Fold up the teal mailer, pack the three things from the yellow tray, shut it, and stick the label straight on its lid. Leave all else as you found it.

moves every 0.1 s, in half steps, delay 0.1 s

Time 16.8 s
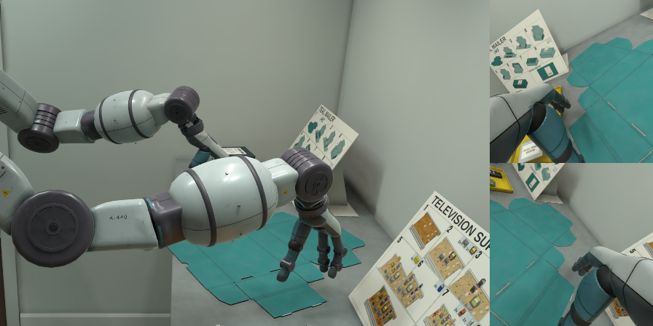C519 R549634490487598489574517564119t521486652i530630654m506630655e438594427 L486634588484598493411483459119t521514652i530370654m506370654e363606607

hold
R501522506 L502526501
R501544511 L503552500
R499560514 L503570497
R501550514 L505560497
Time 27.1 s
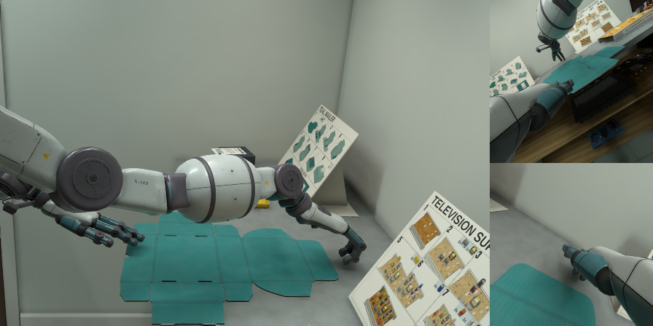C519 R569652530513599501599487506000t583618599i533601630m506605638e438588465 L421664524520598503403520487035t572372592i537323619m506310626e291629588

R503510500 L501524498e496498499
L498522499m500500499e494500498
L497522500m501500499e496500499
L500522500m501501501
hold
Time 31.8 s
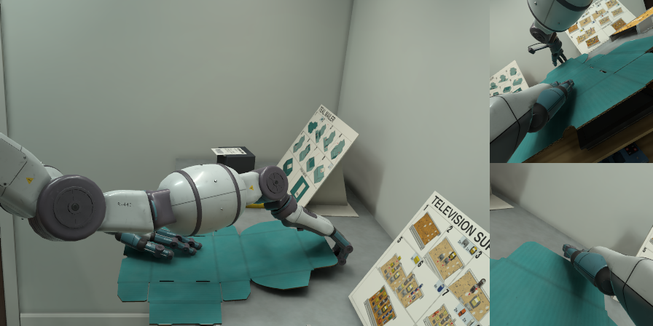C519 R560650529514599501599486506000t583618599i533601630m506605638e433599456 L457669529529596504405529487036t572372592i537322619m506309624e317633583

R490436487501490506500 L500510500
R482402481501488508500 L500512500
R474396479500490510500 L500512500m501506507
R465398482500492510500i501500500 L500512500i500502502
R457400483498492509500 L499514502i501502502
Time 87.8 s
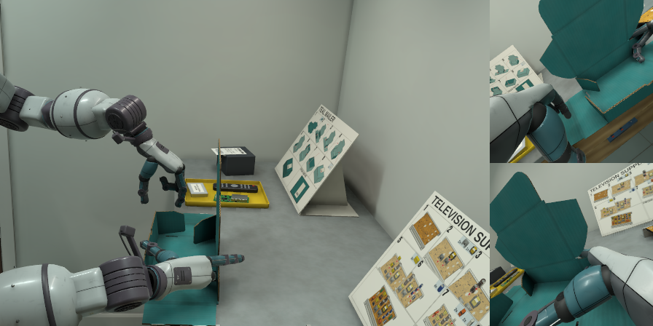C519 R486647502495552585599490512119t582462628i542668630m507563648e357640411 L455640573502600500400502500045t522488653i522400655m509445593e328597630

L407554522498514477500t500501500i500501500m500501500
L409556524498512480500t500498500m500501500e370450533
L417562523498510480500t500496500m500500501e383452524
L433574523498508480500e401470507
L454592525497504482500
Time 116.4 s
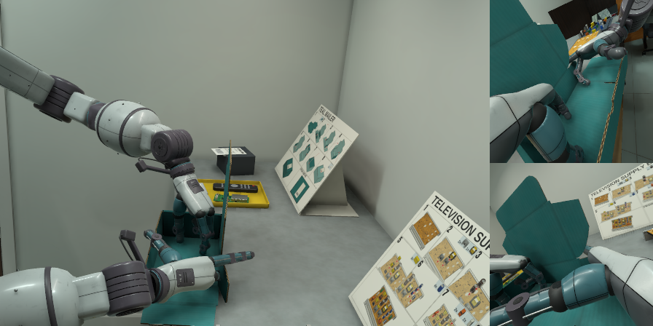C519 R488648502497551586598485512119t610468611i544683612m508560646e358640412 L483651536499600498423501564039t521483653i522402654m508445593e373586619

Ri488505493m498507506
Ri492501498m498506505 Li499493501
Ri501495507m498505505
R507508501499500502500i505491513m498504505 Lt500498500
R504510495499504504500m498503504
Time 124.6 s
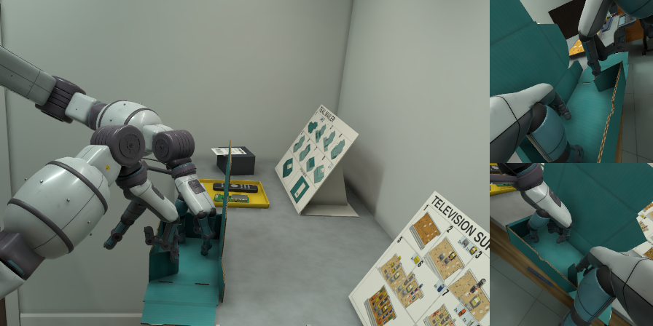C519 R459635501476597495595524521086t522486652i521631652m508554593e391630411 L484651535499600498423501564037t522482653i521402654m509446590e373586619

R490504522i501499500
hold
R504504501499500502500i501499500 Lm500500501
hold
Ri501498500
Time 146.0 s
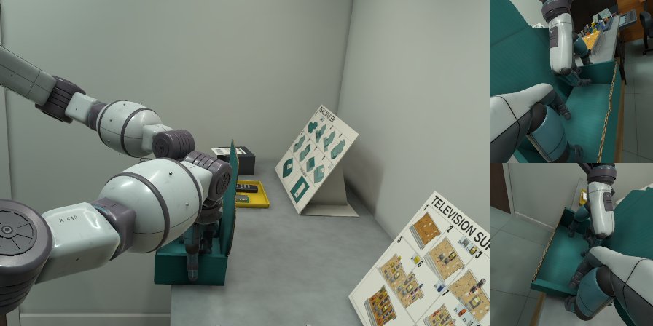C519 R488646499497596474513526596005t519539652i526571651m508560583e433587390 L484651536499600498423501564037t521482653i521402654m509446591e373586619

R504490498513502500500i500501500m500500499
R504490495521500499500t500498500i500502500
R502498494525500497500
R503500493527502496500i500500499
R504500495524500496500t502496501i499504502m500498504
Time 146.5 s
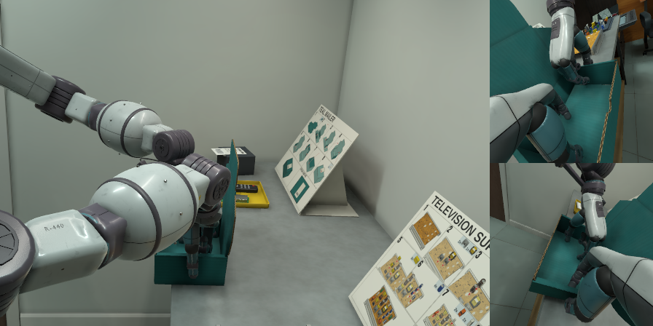C519 R488644499499599489513511598008t518537652i526573651m508560583e428589382 L484651536499600498423501564037t521482653i521402654m509446591e373586619

R504500495523500498500i499505502
R504500495523500498500i498507503m500496506
R503504493528500497500m500498506
R503508493531500497500i499502501m500498506
R502514494520502498500m500499504
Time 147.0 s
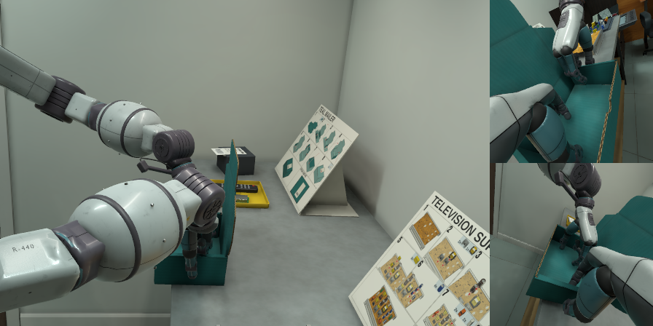C519 R488642499502599511513488598013t520534653i524580654m508556589e420592374 L484651536499600498423501564037t521481653i521402654m509446591e373586619

R504518495508502499500
R503520500502500501500
hold
Rm500499502
hold
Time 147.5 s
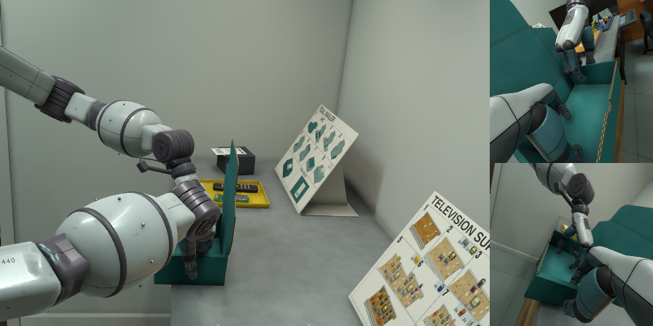C519 R488642499504598518513482597013t520534653i524580654m508555590e418593373 L484651536499600498423501564037t521481653i521401654m509446591e373586619

R504518498t501502500i499502501m500499504
R504514498t501505500i500498501m500499503
R503510500t501505500
Rt501505500i501495500
R504512501t500501500i500494500
Rt500499500i500495500
Ri500495500
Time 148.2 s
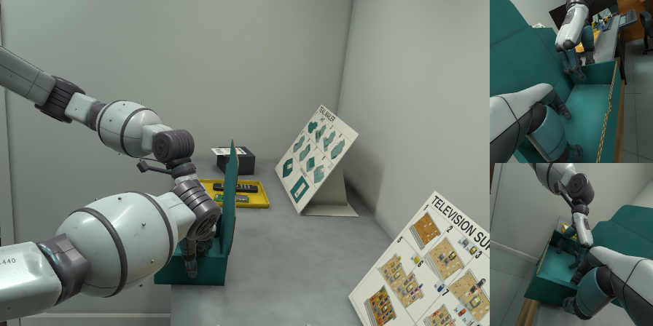C519 R488642499503598518513482597007t521538653i524575655m509555591e418593373 L484651536500600498423501564037t521481653i521401654m509446591e373586619

Ri501494500
Ri501494500
Ri501494500
Rt501505499i501496498m500500501
Rt502517496i503485494m500500499
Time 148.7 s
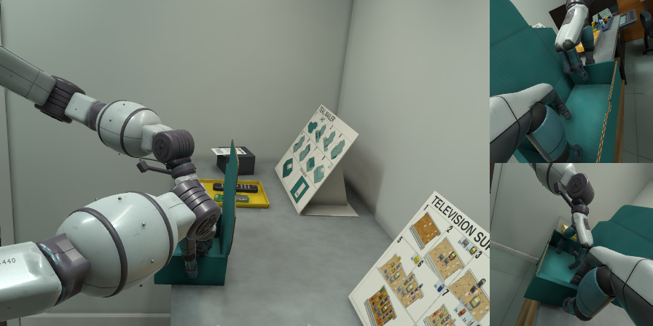C519 R488642499503598518513482597004t521537653i525568656m509554591e418593373 L484651536500600498423501564037t521481653i521401654m509446591e373586619

R503518500t503527492i504476489m500500496
R503522500
R503528500t502523493i502479491m500500496
R502532501t502520493i502480491m500500496
R500536503i498480491m500500496
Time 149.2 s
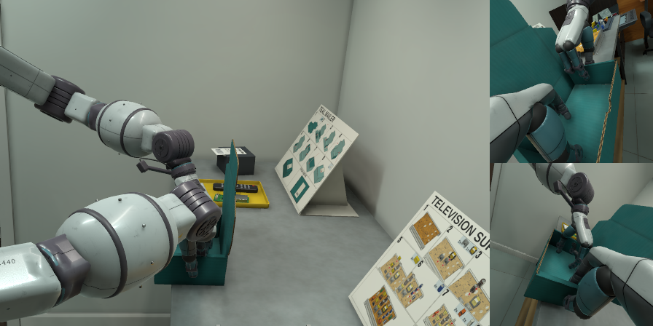C519 R489643499503598518514482597000t523542653i535565655m509555586e418593373 L484651536500600498423501564037t521481653i521402654m509446591e373586619

R500540503t500518494i490485493m500500496 L494540501
R500544503t501517495m500500497
R506546502i500483493m500500497
R509546502
R509546502m500500498
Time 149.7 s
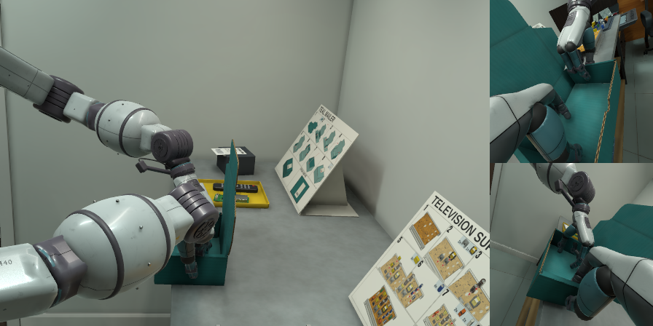C519 R487644499503598518513482597000t518542652i525564654m509557580e418593374 L484651536500600498423501564036t521480652i521400654m509446591e373586619

Ri503485494 L497542500
R508546499
hold
L497540500
R509508502500500503500t505521494i502482492
R506510499t506529490i504474487
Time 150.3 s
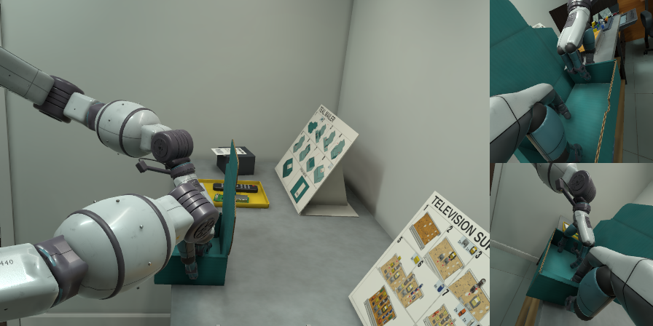C519 R488644499504598517513482598000t518541652i526564654m509558579e418593374 L484651536500600498423501564036t521480652i521400654m509446591e373587619

R503514500t506529489i505473486
Rt507530489i506472486 L494538501
Rm500499500
L494536501
R503514500 L494538501
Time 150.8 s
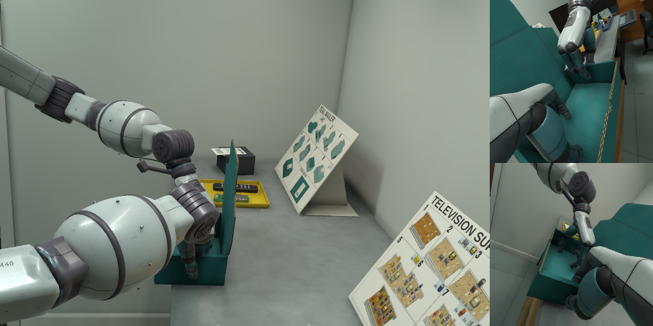C519 R487644499503598518513482597000t518543652i525564654m509556579e418593373 L484651536500600498423501564037t521481653i521402654m509446591e373586619

hold
L494540501
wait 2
R503516500t507526491i505474488
R503522500t506523492i504477489 L493542502
R503528500t506521493i504479490
R503534500t505520494i503480491
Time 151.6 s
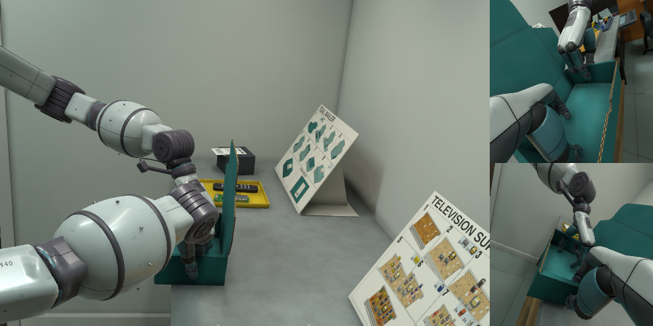C519 R488644499504598518513482597000t518543652i526564654m509556578e417593373 L484651536500600498423501564037t521481653i521402654m509446591e373586619

R503540500t505519494i502481492
R502544501t505518494i501482492
R500548500t505517495i501482492
R503550500
R503550500
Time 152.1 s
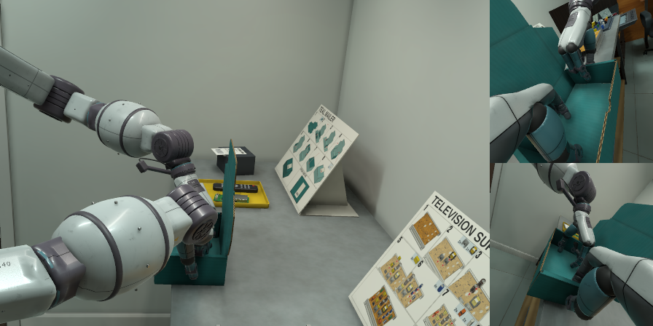C519 R487644499504598518513481597000t518543652i525565654m509557578e417594373 L484651536500600498423501564037t521480652i521401654m509446591e373586619

R503552500i502483493
Rt505517496
hold
hold
R501546498t502509498i500492497m500499501 L497540500
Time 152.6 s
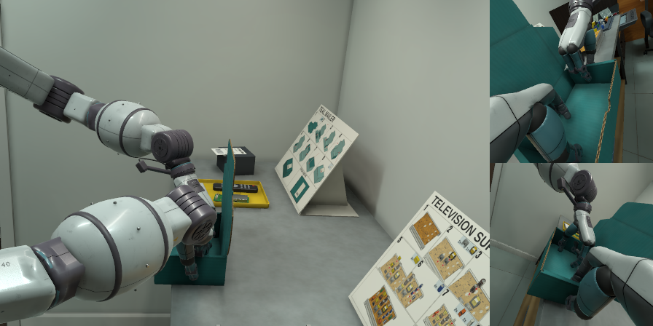C519 R488645499505598518513482597000t518542652i527564654m509557577e417594373 L484651536500600498423501564036t521480652i521400654m509446591e373586619

R501542498t500500499i500501500m500500501
R501538498
R501532498t501500500i501501500
R501528498t501500500i500501500
R501524498t501500500i500502500
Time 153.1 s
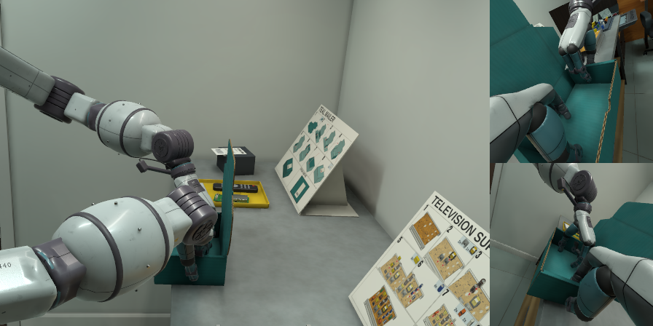C519 R488645499505598518513482597002t517540652i527566655m508558577e417594373 L484651536500600498423501564037t521480652i521401654m509446591e373587619

R500520497t501496500i499506500m500499503 L494538501
R500516497t503490500i498513500m500496507 L494538501
R501512498t504486501i497516500m500497514
R501510498499500504500t503487501i497516500m500496514
R502506501498500506500t501488501i497514500m500500515
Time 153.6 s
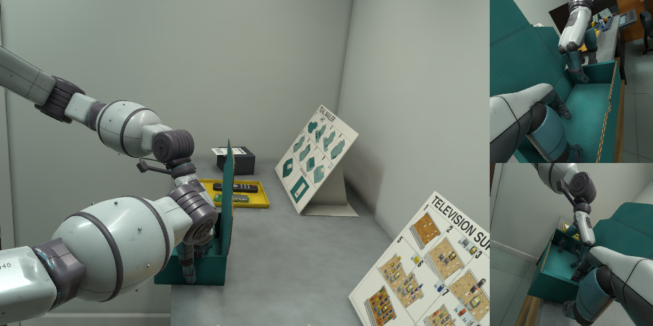C519 R487643498504598518513481597021t521527653i524583654m509553586e417594372 L484651536500600498423501564037t521481653i521401654m509446591e373587619

R502500504494500508500t500489500i497512500m500502514 L494540501
R501488508490500510500t500489500i498512500m500502511 L494542501
R502476510485502509500t500489500i499511500m499503508
R503460513481508508500t501489500i500511500m499501501
R504450511478514508500t500488500i500511500m500501496
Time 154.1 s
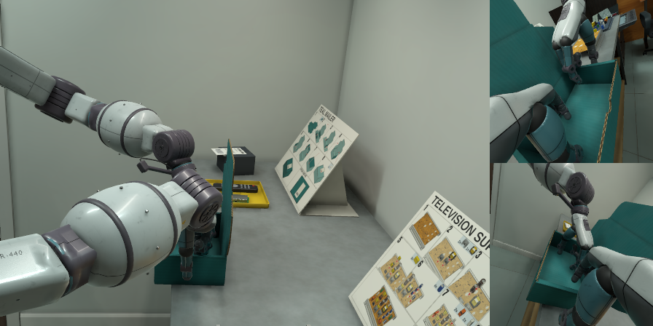C519 R487637499499600509517491598048t521510653i521602655m508555600e422590375 L484651536500600498423501564037t521482653i521402654m509446591e373586619

R502452504481522510500t500488500i500511500m500501495
R500462490488526511500t500488500i500511500m500499494
R499472476498530512500t500489500i500511500
R501482464508534512500t500489499i500511500
R499488460514536511500t500491499i500508500
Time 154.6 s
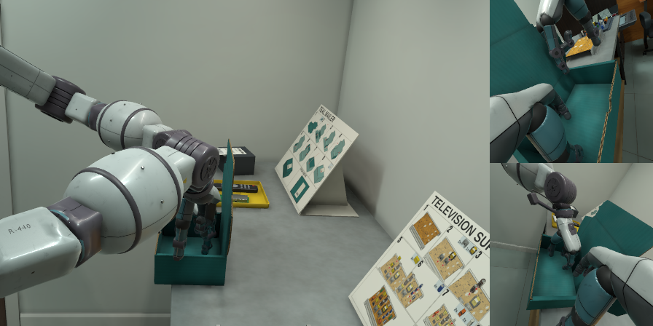C519 R486626495492600504540500592075t521492653i521620655m508554593e423585372 L484651536499600498423501564037t521482653i521402654m509446591e373586619

R499488460516536513500i500509498
R497486462516534513500
R499488463514532511500
R500494477509522508500
R502502491
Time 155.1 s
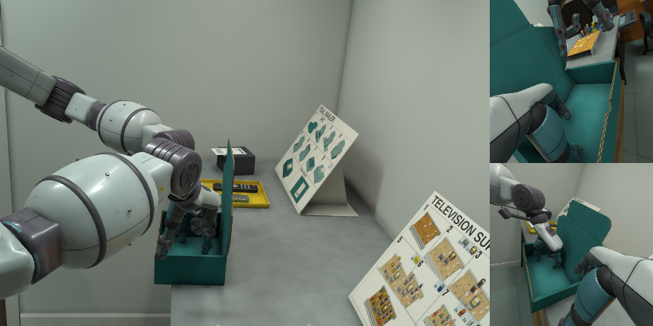C519 R485621487486597520564494576084t521486652i521626654m508554593e414584360 L484651535499600498423501564037t521482653i521402654m509446591e373586619

hold
hold
hold
hold
R504508501
hold
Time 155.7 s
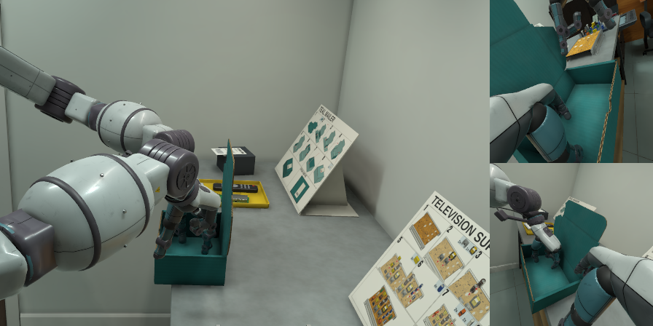C519 R484621487486597520565494576084t521486652i521626654m508554593e414584360 L484651535499600498423501564037t521482653i521402654m509446591e373586619

R504508501
hold
hold
hold
hold
hold
hold
hold
L493540502
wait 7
R506504492506512505500
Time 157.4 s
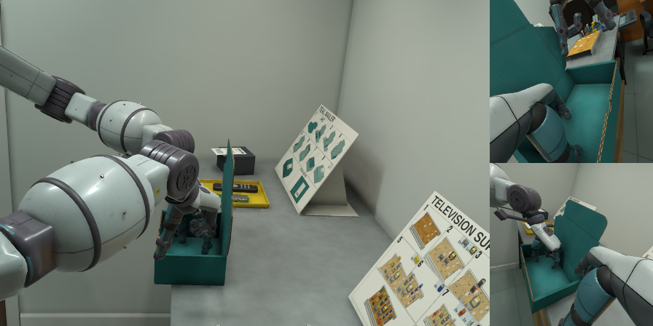C519 R484622487486597520565494576084t521486652i521626654m508554593e413584360 L484651536499600498423501564037t521482653i521402654m509446591e373586619

R508502484512524510500e478496477
R509502479514532514500
R509502479516532513500
R508504481517532514500
R509502479517532514500
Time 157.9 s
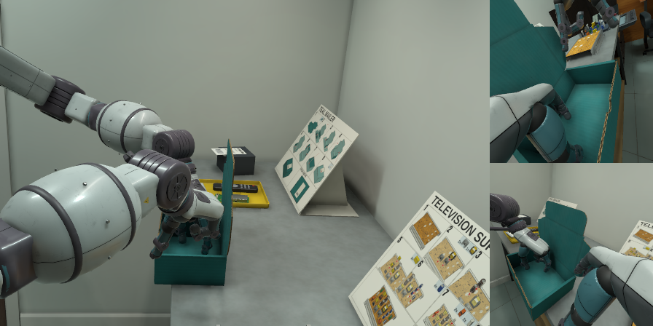C519 R485621483483592536582493556084t521486652i521626654m508554593e407584354 L484651536499600498423501564037t521482653i521402654m509446591e373586619

R509502479516532513500
R508504481516530513500
R507504482516530513500
R509502482516530513500
R517502485516528513500
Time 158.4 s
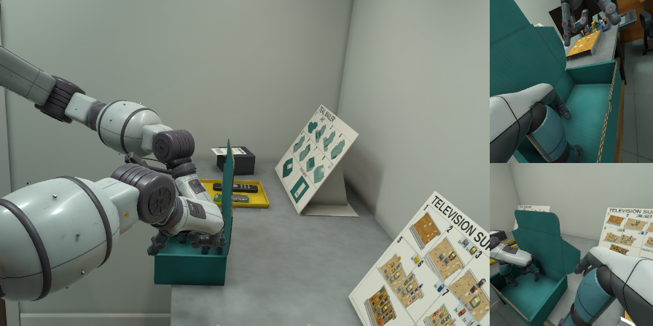C519 R487620478485583554595497531084t521486652i521626654m508554593e398586349 L484651536499600498423501564037t521482653i521402654m509446591e373586619

R527504489516524513500
R545506505514512509500
R555506524512502504500
R540506543513496503500
R513508547513494503500
